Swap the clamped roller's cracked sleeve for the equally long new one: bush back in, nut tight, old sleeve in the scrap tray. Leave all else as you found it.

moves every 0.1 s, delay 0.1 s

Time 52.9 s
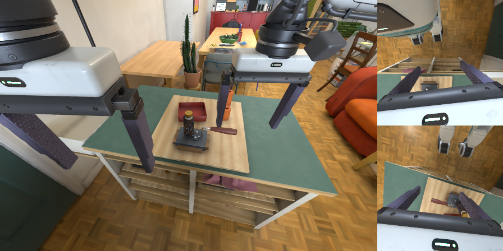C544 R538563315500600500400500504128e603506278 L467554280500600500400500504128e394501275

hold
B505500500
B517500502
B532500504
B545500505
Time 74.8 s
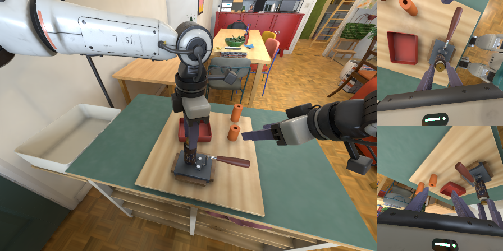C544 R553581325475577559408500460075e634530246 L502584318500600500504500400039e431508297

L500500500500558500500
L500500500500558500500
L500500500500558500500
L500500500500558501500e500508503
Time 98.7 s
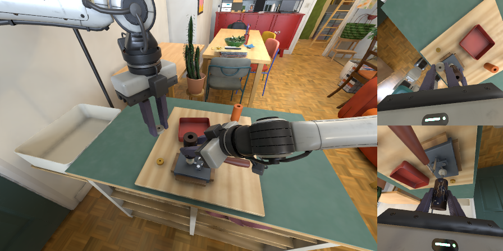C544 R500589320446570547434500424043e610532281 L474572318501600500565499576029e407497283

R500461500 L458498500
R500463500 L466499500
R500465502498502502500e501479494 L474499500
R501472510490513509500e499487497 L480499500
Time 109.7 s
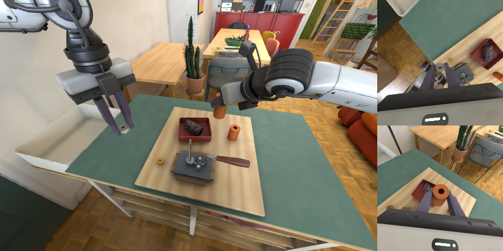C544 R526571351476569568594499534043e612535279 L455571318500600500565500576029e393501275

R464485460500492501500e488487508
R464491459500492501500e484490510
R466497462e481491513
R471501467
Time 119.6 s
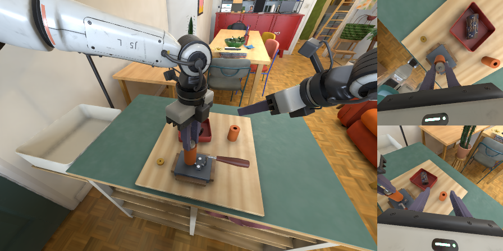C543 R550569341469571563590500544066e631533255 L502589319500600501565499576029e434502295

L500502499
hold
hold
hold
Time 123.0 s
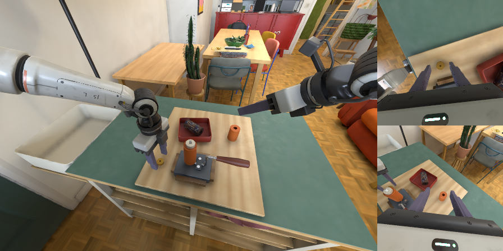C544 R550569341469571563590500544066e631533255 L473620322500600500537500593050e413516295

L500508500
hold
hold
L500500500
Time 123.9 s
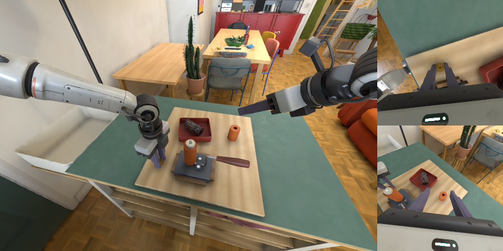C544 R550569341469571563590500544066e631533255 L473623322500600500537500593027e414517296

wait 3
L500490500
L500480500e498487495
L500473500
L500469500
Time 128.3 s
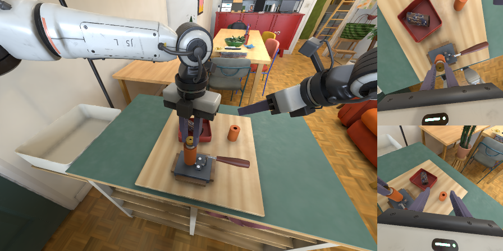C544 R550569341469571563590500544066e631533255 L502585318500600501585500448026e430510298

L501501500500557500500
L501501500500557499500e498507502
L501501500500557499500
L501501500500557500500
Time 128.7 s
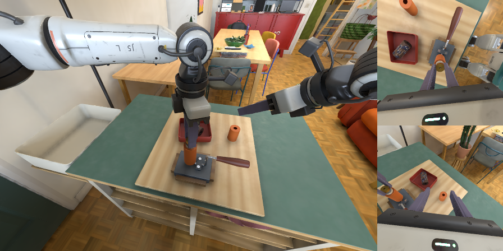C544 R550569341469571563590500544066e631533255 L502585318500600500506500400026e429515300

L501501499500557500500
L501501499500557500500
L501501499499558500500
L500501499499558500500
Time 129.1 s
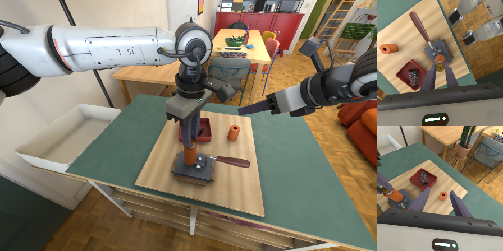C544 R550569341469571563590500544066e631533255 L502585318500600501436500423026e429518300

L500501499500557500500e499505501
L500501499500557500500
L500501499499557500500
L500501499499557500500
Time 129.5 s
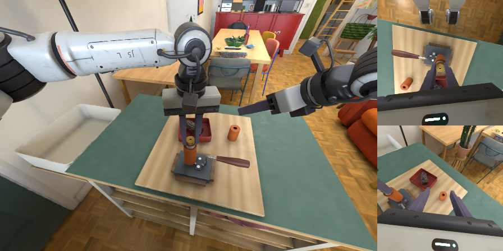C544 R550569341469571563590500544066e631533255 L502585318500600501400500510026e429522301

L500501499500557500500
L500501499500554500512
L500501499500535500500
L500501500500511501500
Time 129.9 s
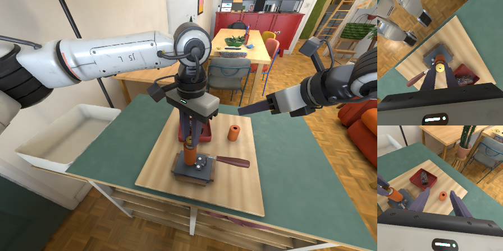C544 R550569341469571563590500544066e631533255 L502585318500600500438500578026e429525302

L500500500500480501500e500495499
L500499500500454500500
L500499500500444500500
L500500500500442500500
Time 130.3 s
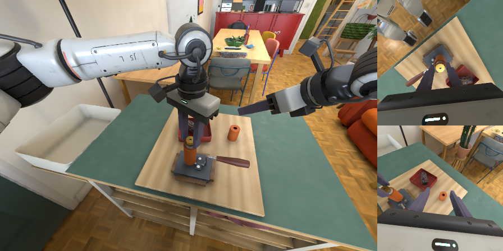C544 R550569341469571563590500544066e631533255 L502585318500600500418500557038e429524302

L500500500500442500500e499491498
L500499500500442499500
L500499500500442499500
L500500500500442500500
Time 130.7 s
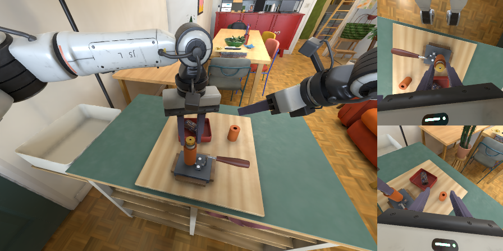C544 R550569341469571563590500544066e631533255 L502585318500600500404500474038e429520301

L500500500500442500500
L501500500500442500500e501490497
L500500500500442500500
L500500500500442500500
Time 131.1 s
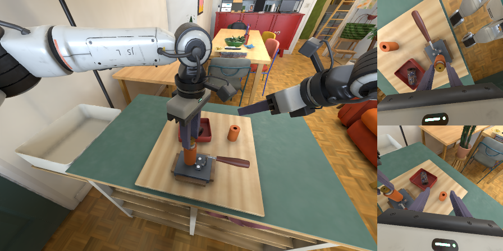C544 R550569341469571563590500544066e631533255 L502584318500600500469500405038e429516300

L500500500500442500500
L500500500500442500500
L500500500500442500500e501488496
L500500500500442500500
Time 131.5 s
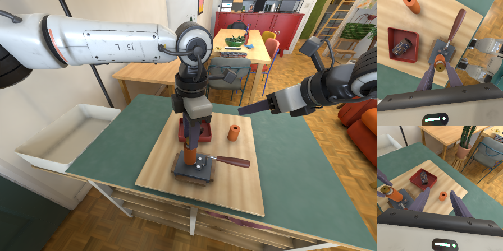C544 R550569341469571563590500544066e631533255 L502584318500600500553500415038e430512299

L500500500500442500500
L500500500500442500500
L500500500500442500500
L500500500500442500500
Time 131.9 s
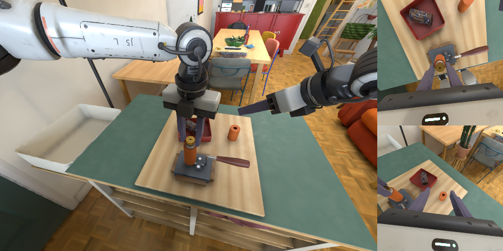C544 R550569341469571563590500544066e631533255 L502584318500600500597500476038e431508297

L500500500500442500500e505485494
L500500500500443500500
L500499500500443501500
L500500500500442501500
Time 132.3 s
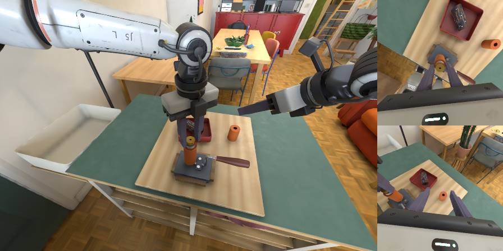C544 R550569341469571563590500544066e631533255 L502585318500600500574500567038e433501294

L500500500500442500500
L500500499500446500479
L500500500500464500500
L500500500500485500500
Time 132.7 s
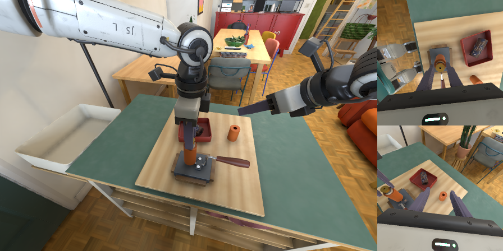C544 R550569341469571563590500544066e631533255 L502585318500600500502500600038e435497292

hold
hold
L500500500500500500500
hold
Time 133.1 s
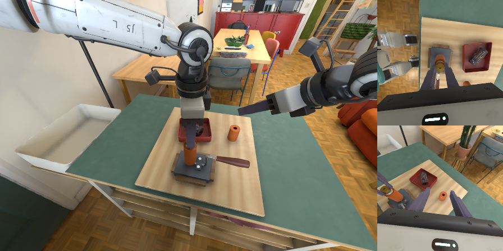C544 R550569341469571563590500544066e631533255 L502585318500600500495500600026e435496291

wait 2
L500500500500524500500
L500500500500549500500
L500500500500557500500
L500500500500558500500
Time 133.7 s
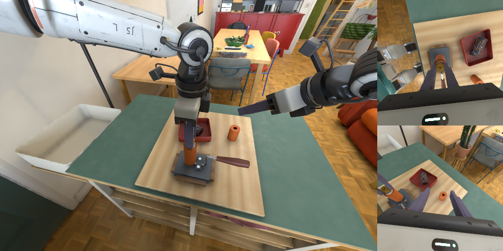C544 R550569341469571563590500544066e631533255 L502585318500600500541500591026e433501294

L500500500500558500500e495511505
L500500500500558500500
L500500500500558500500
L500500500500558500500
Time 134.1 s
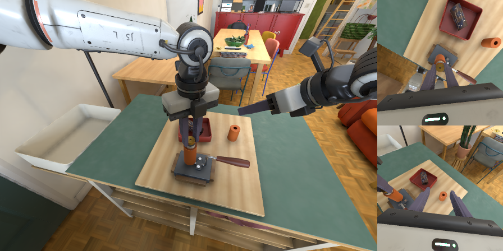C544 R550569341469571563590500544066e631533255 L502584318500600500596500527026e431506296

L500500500500558500500
L500500500500558500500
L500500500500558500500e498508503
L500500500500558500500
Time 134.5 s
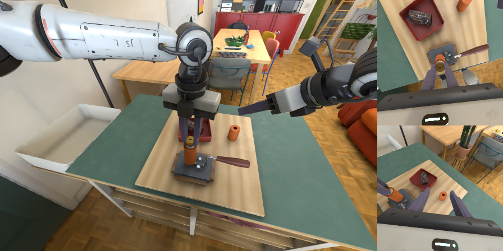C544 R550569341469571563590500544066e631533255 L502585318500600500588500453026e430510298

L500500500500558500500
L500500500500558500500
L501500500500558500500
L501500500500558500500
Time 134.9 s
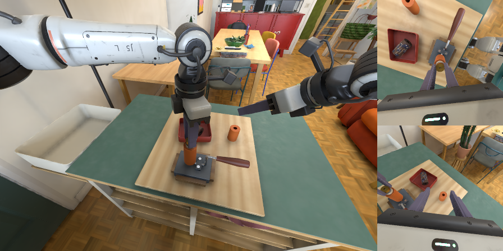C544 R550569341469571563590500544066e631533255 L502585318500600500509500400026e429516300

L501500500500558500500
L500500500500558500500e500507502
L500500500500558500500
L500500499500558500500
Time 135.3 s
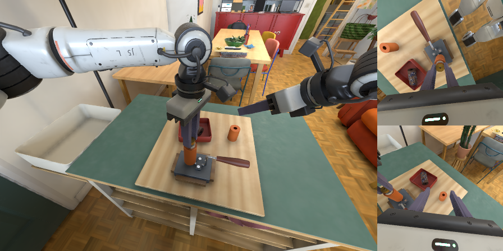C544 R550569341469571563590500544066e631533255 L502585318500600500430500429026e429520301

L500500499500558500500
L500500499500558500500e501504501
L500500499500558500500
L500500499500558500500
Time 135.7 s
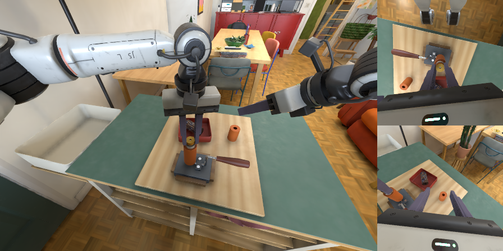C544 R550569341469571563590500544066e631533255 L502585318500600500400500508026e429522301

L500500499500558500500
L500500499500555500512
L500500499500536500500
L500500500500511500500
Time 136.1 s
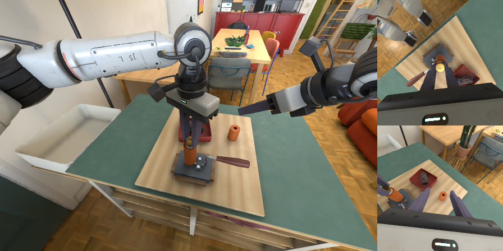C544 R550569341469571563590500544066e631533255 L502585318500600500438500578026e429525302

L500500500500480500500
L500500500500454500500e501493499
L500500500500444500500
L500500500500442500500
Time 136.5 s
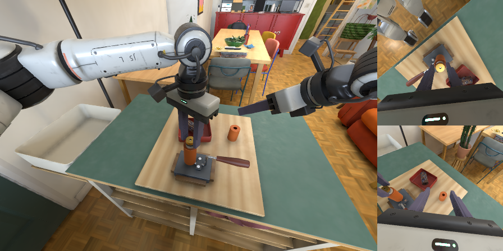C544 R550569341469571563590500544066e631533255 L502585318500600500412500548038e429523302

L500500500500442500500
L500500500500442500500
L500500500500442500500e500490498
L500500500500442500500
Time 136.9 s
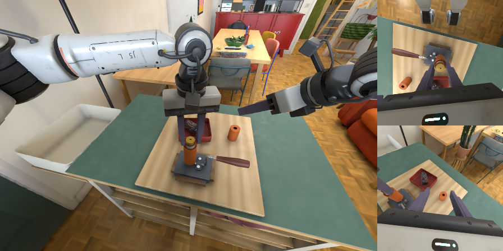C544 R550569341469571563590500544066e631533255 L502585318500600500403500474038e429521301

L500500500500442500500
L500500500500442500500
L500500500500442500500
L500500500500442500500e501490497
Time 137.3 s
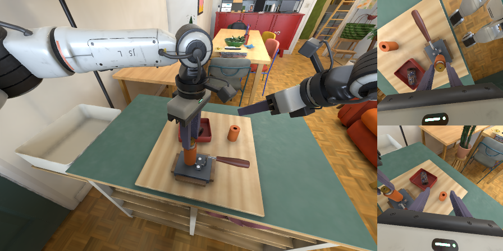C544 R550569341469571563590500544066e631533255 L502585318500600500469500405038e430517300

L500500500500442500500
L500500500500442500500
L500500500501442500500
L500499500501442500500
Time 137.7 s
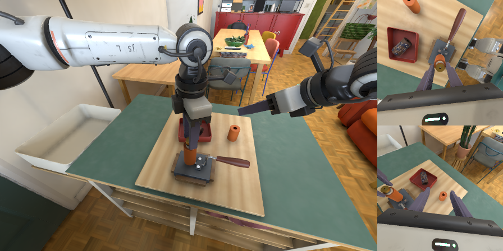C544 R550569341469571563590500544066e631533255 L502585318500600500553500415038e430513299

L500499500500442500500e501487495
L500500500500442500500
L500500500500442500500
L500500500500442500500
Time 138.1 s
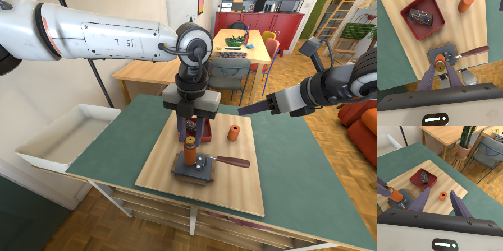C544 R550569341469571563590500544066e631533255 L502585318500600500599500486038e431508297

L500500500500442500500
L500500500500442500500
L500500499500443500500e505484493
L500500500500443500500
